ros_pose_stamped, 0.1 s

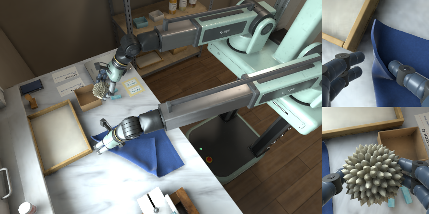R 720 -288 142, 55 -16 -82, -17 -98 8, 64, tips 0 -45 145, 12 36 146, -12 37 146. L 812 -108 33, 40 -40 -82, -89 -37 -26, 33, tips 0 26 145, 12 -22 147, -12 -25 146. Camera 808 304 810, -31 -48 -82, -85 52 2
right_pose: {position: {x: 0.7197, y: -0.2876, z: 0.1422}, orientation: {x: 0.951, y: -0.072, z: 0.294, w: 0.064}}
right_gripper: {position: 0.0644}
right_thumb: {thumb_x: 0.0000, thumb_y: -0.0449, thumb_z: 0.1452}
right_index: {index_x: 0.0115, index_y: 0.0360, index_z: 0.1462}
right_middle: {middle_x: -0.0115, middle_y: 0.0373, middle_z: 0.1465}
left_pose: {position: {x: 0.8120, y: -0.1083, z: 0.0332}, orientation: {x: 0.772, y: -0.561, z: 0.296, w: 0.047}}
left_gripper: {position: 0.0331}
left_thumb: {thumb_x: 0.0000, thumb_y: 0.0264, thumb_z: 0.1453}
left_index: {index_x: 0.0115, index_y: -0.0222, index_z: 0.1466}
left_middle: {middle_x: -0.0115, middle_y: -0.0255, middle_z: 0.1465}

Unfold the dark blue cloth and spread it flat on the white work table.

right_pose: {position: {x: 0.7195, y: -0.2876, z: 0.1426}, orientation: {x: 0.951, y: -0.072, z: 0.294, w: 0.064}}
right_gripper: {position: 0.0495}
right_thumb: {thumb_x: 0.0000, thumb_y: -0.0314, thumb_z: 0.1438}
right_index: {index_x: 0.0115, index_y: 0.0247, index_z: 0.1444}
right_middle: {middle_x: -0.0115, middle_y: 0.0252, middle_z: 0.1448}
left_pose: {position: {x: 0.8117, y: -0.1083, z: 0.0337}, orientation: {x: 0.772, y: -0.561, z: 0.296, w: 0.047}}
left_gripper: {position: 0.0371}
left_thumb: {thumb_x: 0.0000, thumb_y: 0.0273, thumb_z: 0.1457}
left_index: {index_x: 0.0115, index_y: -0.0260, index_z: 0.1468}
left_middle: {middle_x: -0.0115, middle_y: -0.0269, middle_z: 0.1466}
